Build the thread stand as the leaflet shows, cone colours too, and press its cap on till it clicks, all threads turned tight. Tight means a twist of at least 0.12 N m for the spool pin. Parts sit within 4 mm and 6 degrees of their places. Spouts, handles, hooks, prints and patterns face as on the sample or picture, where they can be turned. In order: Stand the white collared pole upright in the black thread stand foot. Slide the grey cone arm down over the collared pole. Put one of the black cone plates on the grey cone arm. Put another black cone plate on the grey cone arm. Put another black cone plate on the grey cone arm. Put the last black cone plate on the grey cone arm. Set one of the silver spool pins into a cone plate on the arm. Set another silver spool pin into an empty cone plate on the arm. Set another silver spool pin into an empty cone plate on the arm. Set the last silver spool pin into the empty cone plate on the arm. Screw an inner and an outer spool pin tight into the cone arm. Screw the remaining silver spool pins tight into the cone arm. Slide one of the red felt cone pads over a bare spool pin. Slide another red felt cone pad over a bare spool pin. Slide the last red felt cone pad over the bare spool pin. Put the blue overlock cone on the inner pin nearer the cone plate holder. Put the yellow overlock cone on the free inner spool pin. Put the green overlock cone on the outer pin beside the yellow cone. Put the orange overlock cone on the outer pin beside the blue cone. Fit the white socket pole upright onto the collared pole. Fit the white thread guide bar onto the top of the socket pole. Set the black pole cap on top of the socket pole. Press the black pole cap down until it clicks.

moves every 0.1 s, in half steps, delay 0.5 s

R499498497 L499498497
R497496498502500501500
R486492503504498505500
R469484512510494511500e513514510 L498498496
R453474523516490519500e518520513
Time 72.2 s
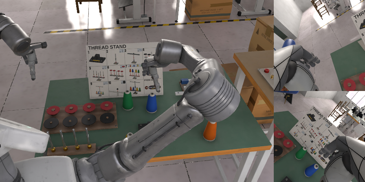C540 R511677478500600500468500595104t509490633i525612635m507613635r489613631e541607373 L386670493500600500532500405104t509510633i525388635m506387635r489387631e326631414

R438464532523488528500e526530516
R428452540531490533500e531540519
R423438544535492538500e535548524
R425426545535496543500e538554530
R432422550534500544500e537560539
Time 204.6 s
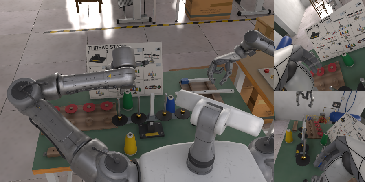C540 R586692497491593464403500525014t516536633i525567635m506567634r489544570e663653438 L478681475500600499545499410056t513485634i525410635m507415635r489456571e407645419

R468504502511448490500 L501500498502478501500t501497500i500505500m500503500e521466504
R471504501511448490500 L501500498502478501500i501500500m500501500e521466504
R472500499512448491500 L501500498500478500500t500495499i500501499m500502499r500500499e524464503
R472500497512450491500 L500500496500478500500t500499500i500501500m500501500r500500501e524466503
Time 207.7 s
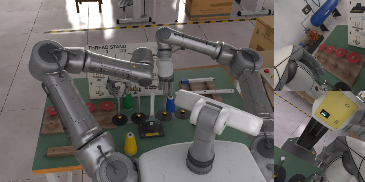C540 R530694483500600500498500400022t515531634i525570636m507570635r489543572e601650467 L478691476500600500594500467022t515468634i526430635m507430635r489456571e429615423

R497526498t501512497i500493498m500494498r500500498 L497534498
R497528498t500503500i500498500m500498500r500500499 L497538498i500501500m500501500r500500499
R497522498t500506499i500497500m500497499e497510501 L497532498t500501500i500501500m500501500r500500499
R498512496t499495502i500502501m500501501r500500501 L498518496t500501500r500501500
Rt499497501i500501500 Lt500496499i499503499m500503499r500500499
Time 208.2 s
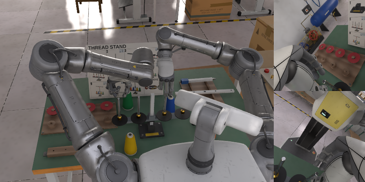C540 R529695483500600500498500400020t516532634i525568636m507569635r489543572e601651468 L478692476500600500594500467021t516468634i526431635m507431635r489457571e429616424

Lt500501500i500499500m500499500r500500501
Lt500498500i500501500m500501500r500499500
Rt500502500i500499500m500498500 Lt500502501i500499501m500500501r500500501
R499498497502504501500t501505500i500496500m500495500 L499498502500504500500t500498501i500503501m500504501
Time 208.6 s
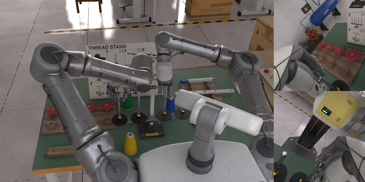C540 R529700483500600500497500400009t517539633i525564635m507565635r489543570e600653468 L477700475500600500594500467016t516465634i526433635m507433635r489457571e428619426

R498498496502506501500m500495500 L498500503500506500500t500497500i500504500m500505500
R499498497500506500500t501505500i500496500m500495500 L499500502500506500500t501495500i500506500m500506500
R501498498500508500500t500502500i500496500m500495500 L500498500502506501500t501495500i500506500m500506500
R502498497499508502500t500499500i500496500m500495500 L501498498502508501500i500506500m500500499
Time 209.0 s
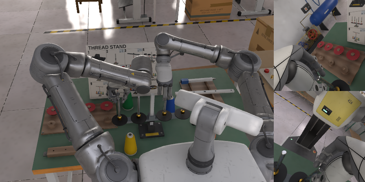C540 R528700483500600500498500400013t516536634i525566635m507565635r489543571e600653468 L477700475500600500594500467013t516464634i525434635m507435635r489456571e428619426

R502498497499506502500t500502499i500499499m500499499 L501498498500508500500t500499500i500502500m500502499
R501500498500506500500t501508498i500499499m500499499r500500499 L501498498500506500500t500495498i499502499m500504498r500500499
R501500498500508500500t501513496i499498499m500498498r500500497 L501498498500506500500t501491497i499503498m500507498r500500497
R501498498500508500500t501511497i499497499 L501498498500508500500t501489496i499504498m499507497
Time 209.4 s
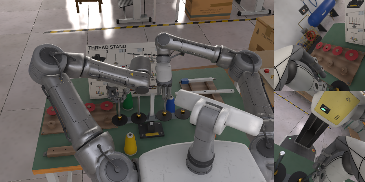C540 R528700483500600500493500400003t517540635i526561636m507559636r489543571e601653468 L476700476500600500593500463005t517461634i526440636m507440636r489457571e427620425

R502498497500516500500t500507498i499495499r500500497 L501498498500516500500t501492497i500502498m499506497r500500497
R502498497502554501500t500505498i499494498r500500497e547492492 L499498497500554500500t500493498i500501500m499506498r500500497e459512472
R504498498502594501500t500505498r500500497 L499498494500594500500t500493498i500501500r500500497
R505498496500614500500t500506498r500500497e606474469 L500496493501614498500t500492498r500500497e405538425
